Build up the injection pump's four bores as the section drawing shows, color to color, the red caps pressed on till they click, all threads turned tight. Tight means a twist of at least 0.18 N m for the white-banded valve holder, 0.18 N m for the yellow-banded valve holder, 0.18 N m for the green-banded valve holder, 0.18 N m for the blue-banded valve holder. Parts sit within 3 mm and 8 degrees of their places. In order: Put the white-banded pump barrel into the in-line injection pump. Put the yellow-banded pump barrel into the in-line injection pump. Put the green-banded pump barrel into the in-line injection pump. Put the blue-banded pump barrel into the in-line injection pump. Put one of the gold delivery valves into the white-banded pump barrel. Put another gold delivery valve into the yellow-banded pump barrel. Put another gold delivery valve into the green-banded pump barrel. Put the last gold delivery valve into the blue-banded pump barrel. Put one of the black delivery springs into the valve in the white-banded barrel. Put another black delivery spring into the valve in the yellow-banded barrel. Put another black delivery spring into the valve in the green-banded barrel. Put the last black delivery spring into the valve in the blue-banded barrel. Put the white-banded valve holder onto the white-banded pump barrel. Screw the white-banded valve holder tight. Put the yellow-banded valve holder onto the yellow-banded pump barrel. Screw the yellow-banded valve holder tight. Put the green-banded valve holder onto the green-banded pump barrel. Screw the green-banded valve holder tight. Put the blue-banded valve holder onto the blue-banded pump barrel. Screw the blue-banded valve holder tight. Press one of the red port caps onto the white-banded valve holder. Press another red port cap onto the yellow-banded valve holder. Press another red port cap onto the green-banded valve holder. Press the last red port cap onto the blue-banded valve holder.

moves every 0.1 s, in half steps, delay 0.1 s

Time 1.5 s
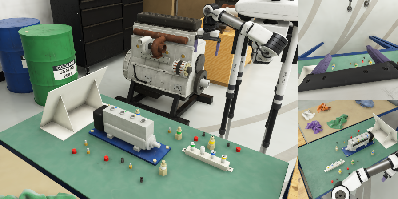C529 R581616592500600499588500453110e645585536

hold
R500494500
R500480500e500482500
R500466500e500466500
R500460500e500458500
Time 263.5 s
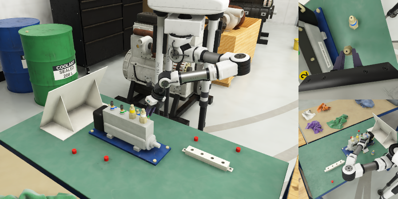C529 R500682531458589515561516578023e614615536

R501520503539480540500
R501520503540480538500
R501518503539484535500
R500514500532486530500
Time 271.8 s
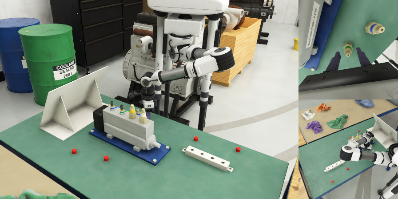C529 R500689531500600500487500599050e581596513

R500538500
R500540500500502500500
R500532500
R500522500
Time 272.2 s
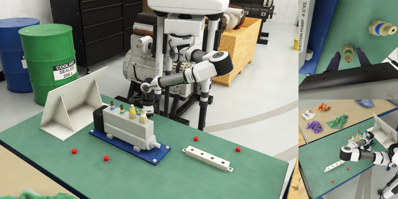C529 R500697531500600500489500599050e579601511

R500512500
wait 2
R500500500500500500460
R500500500500500500460
R500500500500500500460
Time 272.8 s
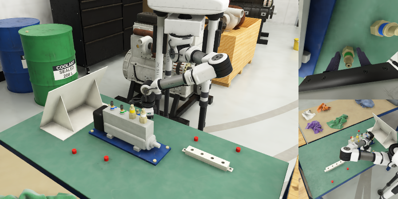C529 R500698531500600500489500599050e579602511

hold
R500500500500500500463
hold
hold
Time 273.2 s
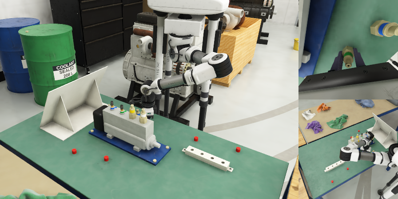C529 R500698531500600500489500599032e579602511

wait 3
R500482500500496500500
R500462500500488500500
R496434498500466500500
R494412495500442500500
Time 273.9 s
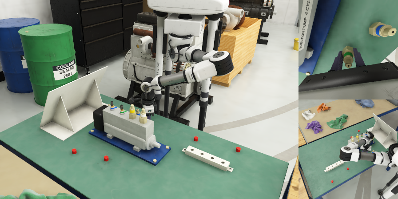C529 R500690531500600500476500597032e581598513

R490404493500424500500
R485408489500414500500
R479416484500410500500e498468510
R475424482501410498500e496492500
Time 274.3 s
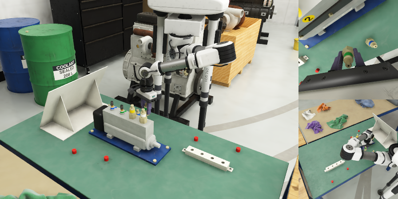C529 R497670528500600500424500565032e582588516

R470432479503412499500e486488498
R465436475500412500500e480498491
R461442471500410500500e469490490
R455448468500410500500e462492487
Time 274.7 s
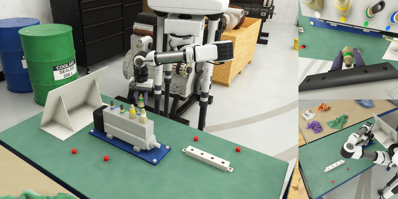C529 R490656523500600500400500503032e578586515

R447452462501412498500e452494485
R441456460500412500500e447490486
R438454454500412500500e441498484
R438454454498418499500e438492487
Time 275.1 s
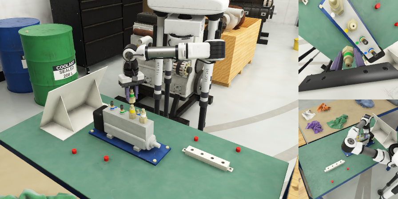C529 R477646514500600501420500440032e567585511

R445472461498436499500
R458492472500456500500
R477508483500476500500
R494518493500488500500
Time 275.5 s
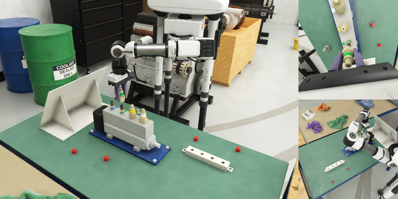C529 R468643507501600500446501416032e557583510

R500514500
R500506500
R500502500
hold
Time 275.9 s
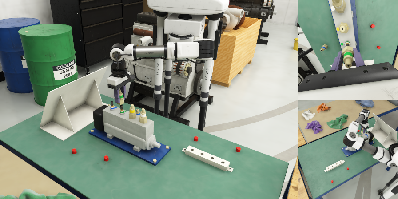C529 R468645507500600501448501415032e557584510

hold
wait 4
R502500501
R505502498
R508506497
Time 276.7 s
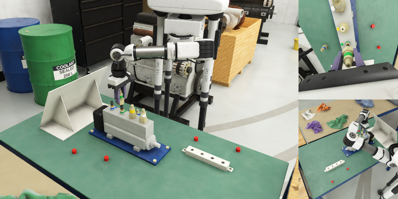C529 R469646507500600500448501415032e558584510

R506508496499500502500
R503508499
R502508501
R500510500
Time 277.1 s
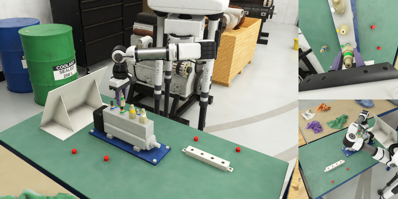C529 R470648507500600500448500415032e559585510

R500510500
R500510500
R500510500
R500510500
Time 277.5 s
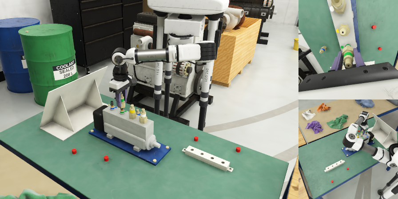C529 R470650507500600500448500415032e559586509

R500510500
R500510500
R499510502
R499510502
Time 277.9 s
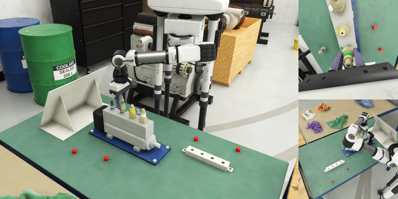C529 R470653507500600500447500415032e559587509

R500508500500506500500
R500506500500516500500
R500504500500508500500
R500502500498490499500
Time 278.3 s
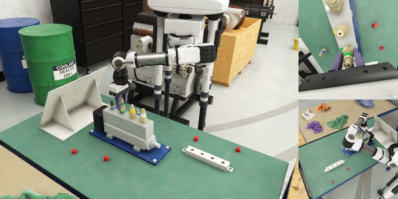C529 R469655507500600500443500418032e559588508

R503504499498486499500
R502508501500494500500
R502510501
R500510500
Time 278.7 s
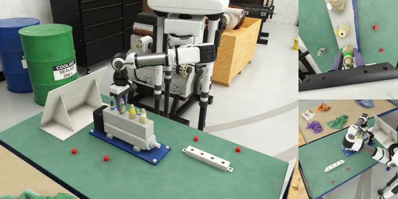C529 R470656507500600500448500415032e559588509

R500510500
R500506500
R500502500
hold
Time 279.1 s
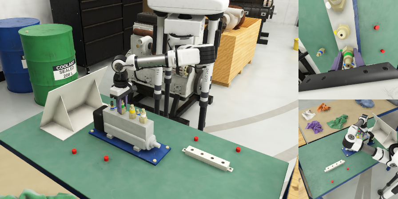C529 R470658507500600500448500415032e559589508

hold
R500500500500544500500
R500500500500590500500
R499500502500606500500
R499500502500606500500e502532492
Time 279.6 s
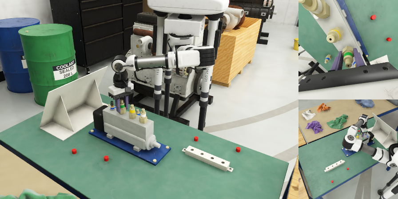C529 R470658507500600500412500453032e559592507

R499500502500606500500
R499500502500608500500
R501500503500608500500
R501500503500606500500
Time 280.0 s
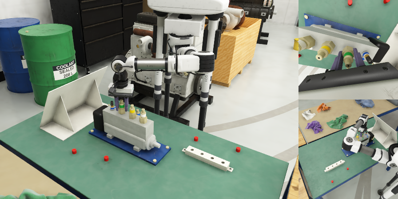C529 R470658507500600500405500531032e559597506

R501500503500606500500
R501500503499608502500
R501500503499608502500
R501500503500606500500
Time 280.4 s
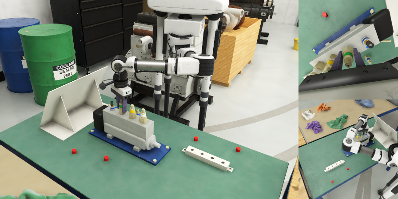C529 R469658507500600499457500590032e559601506

R503500503500606500500e497526497
R503500503500608500500
R503500503500608500500
R504500502500606500500
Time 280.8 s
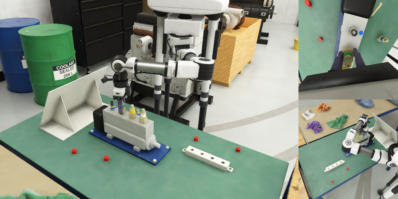C529 R469658507500600500535501594032e559605505

R504500502500606500500
R504500502500606500500
R504500502500608500500
R504500502500608500500
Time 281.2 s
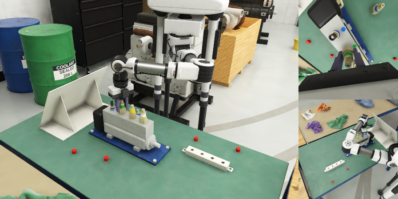C529 R470658507500600500592500540032e559607505

R502500501500606500500
R502500501500606500500
R502500501500606500500
R503500499500608500500e503518499
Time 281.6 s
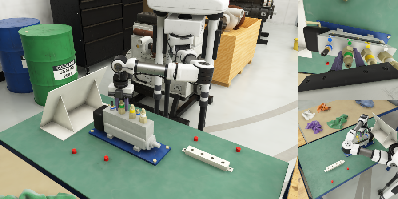C529 R470658507500600500592500462032e558609505

R502500501500608500500
R502500501500600500500
R502500501502562501500
hold
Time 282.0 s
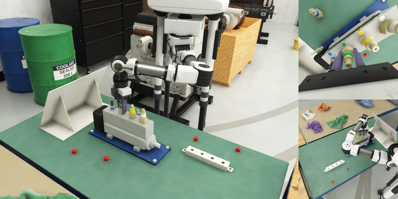C529 R470658507500600500549500413032e558611504

hold
R500500500500500500500
hold
R500502500500500500512
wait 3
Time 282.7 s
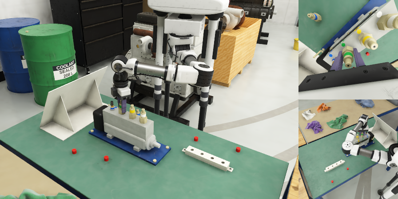C529 R470658507500600500547500412032e558612504

hold
hold
R500498500500492500500
R500500500500454500500
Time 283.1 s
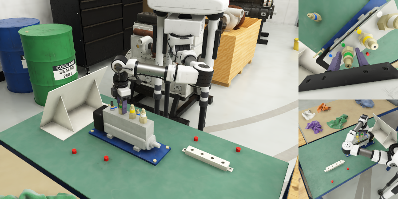C529 R470658507500600500548500412044e558612504

R500500500500416500500
R500500500500398500500
R500500500500394500500
R500500500500392500500
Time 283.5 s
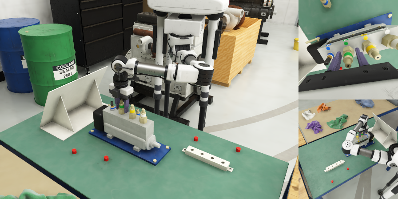C529 R470658507500600500590500456044e559609505

R500500500500392500500e502494501
R500500500500394500500
R500500500500394500500
R500500500500394500500
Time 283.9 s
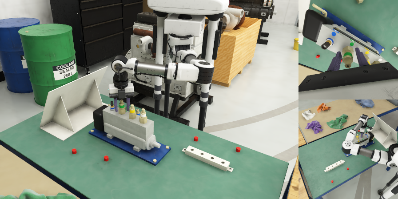C529 R470658507500600500594500535044e559607505

R500500500500394500500
R500498500500394500500e502492501
R500500500500392500500
R500500500500392500500
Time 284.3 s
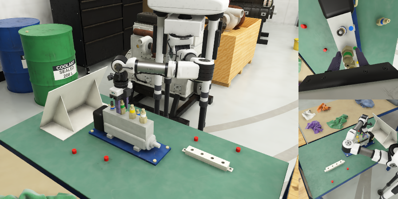C529 R470658507500600500540500592044e559605505

R500500500500394500500
R500500500500394500500
R500500500500394500500
R500500500500394500500
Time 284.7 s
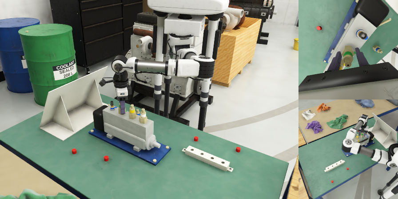C529 R470658507500600500461500592044e559601506

R500500500500394500500e499488502
R499500502500392500500
R500500500500392500500
R500498500500394500500
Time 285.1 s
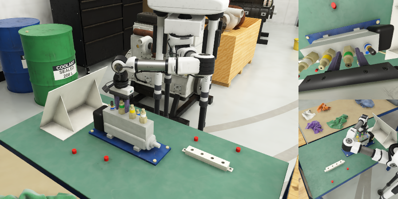C529 R470658507500600500407500535044e559598506

R500498500500394500500
R500500500500394500500
R500500500500394500500e498484504
R500500500500394500500
